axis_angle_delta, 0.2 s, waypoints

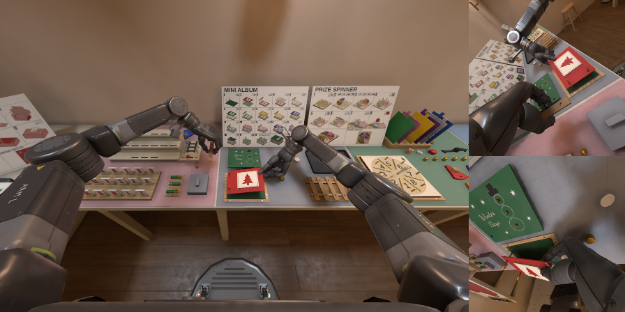R 468 -112 66, -51 85 -11, -2 -14 -99, 0, tips 15 41 124, 23 54 125, 7 54 125, -10 43 56, -22 42 51. L 550 100 116, 0 -1 -100, 0 100 -1, 15, tips 15 -31 125, 24 -61 125, 6 -61 125, -10 -42 57, -22 -41 52. Base. Head 0 47. Camera 85 0 606, 66 0 -75, 0 -100 0

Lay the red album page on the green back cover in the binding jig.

right position: 0.0 0.2 -0.4; rotation: -1.00 0.02 0.00 2.5; thumb: 0.2 1.5 -0.5; index: -0.2 -0.6 -0.2; middle: -0.1 -0.8 -0.4; ring: 0.0 0.0 0.0; little: 0.0 0.0 0.0
left position: 0.0 0.0 0.0; gripper: 0.1; thumb: 0.0 -0.3 -0.1; index: 0.0 0.1 0.0; middle: 0.0 0.1 0.0; ring: 0.0 0.0 0.2; little: 0.1 0.1 0.3
base: 0.0 0.0 0.0
